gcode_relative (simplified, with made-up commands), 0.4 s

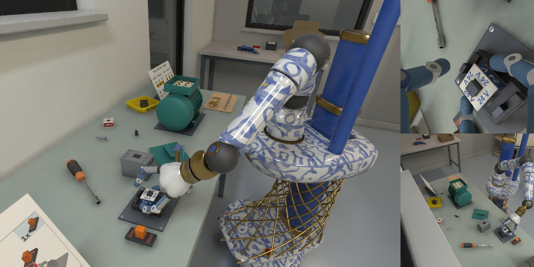R 633 213 56, 65 -40 -64, -53 36 -76, 56, tips 0 -31 147, 34 18 146, -34 19 146. Base. Camera 665 725 536, -28 -82 -50, -95 29 6

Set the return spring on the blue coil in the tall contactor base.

G91 G1 X-19.9 Y-6.7 Z34.3 A3.9 B6.7 C0.2 S40.2
M100 (thumb) 0.0 9.5 -0.7
M100 (index) -7.5 -3.4 -0.9
M100 (middle) 7.1 -3.9 -0.9
